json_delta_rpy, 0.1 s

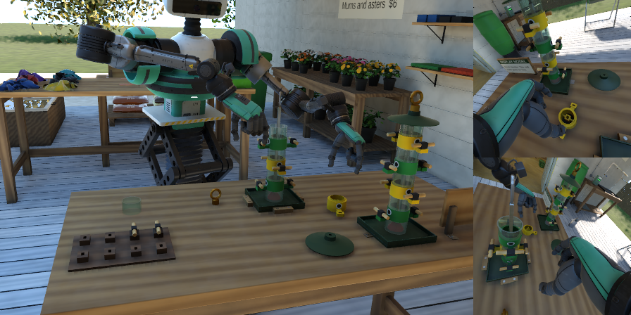R 559 -81 236, -11 16 -98, 81 59 1, 46, tips 15 5 124, 15 88 126, 7 43 74, -9 40 65, -21 39 59. L 654 204 135, 10 -35 -93, -96 -28 0, 47, tips 15 -4 125, 15 -90 126, 6 -44 74, -10 -40 66, -21 -39 60. Base. Camera 1486 -736 546, -79 52 -31, 54 84 3

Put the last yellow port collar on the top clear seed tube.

{"right": {"position": {"x": -0.5, "y": -23.1, "z": -16.0}, "rotation": {"roll": -1.7, "pitch": -0.6, "yaw": -2.8}}, "left": {"position": {"x": 1.4, "y": -4.3, "z": -13.1}, "rotation": {"roll": -1.2, "pitch": -0.1, "yaw": 2.6}, "grip": 0.52}}
